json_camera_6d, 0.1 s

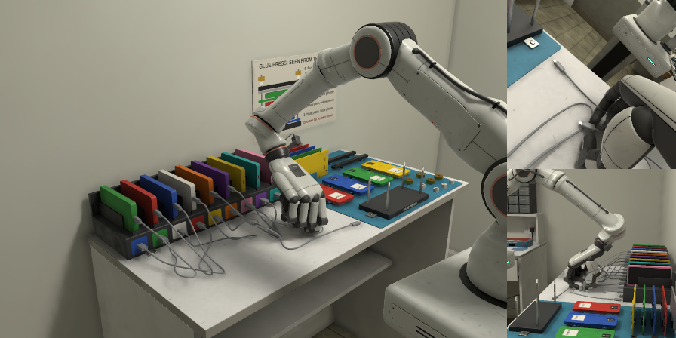R 123 160 1245, -5 95 31, 68 26 -68, 7, tips 24 47 154, 25 87 156, 9 62 105, -14 57 94, -31 55 85. Base. Camera 572, -2 -94 -34
{"arm": {"position": [0.123, 0.160, 1.245], "rotation": [0.729, -0.179, 0.661, 0.682, 0.263, -0.682], "gripper": 0.007, "thumb": [0.024, 0.047, 0.154], "index": [0.025, 0.087, 0.156], "middle": [0.009, 0.062, 0.105], "ring": [-0.014, 0.057, 0.094], "little": [-0.031, 0.055, 0.085]}, "base": [0.000, 0.000, 0.000]}

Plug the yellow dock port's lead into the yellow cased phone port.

{"arm": {"position": [0.123, 0.158, 1.246], "rotation": [0.715, -0.179, 0.676, 0.694, 0.303, -0.653], "gripper": 0.000, "thumb": [0.024, 0.050, 0.154], "index": [0.025, 0.082, 0.156], "middle": [0.009, 0.062, 0.105], "ring": [-0.014, 0.058, 0.093], "little": [-0.030, 0.056, 0.084]}, "base": [0.000, 0.000, 0.000]}
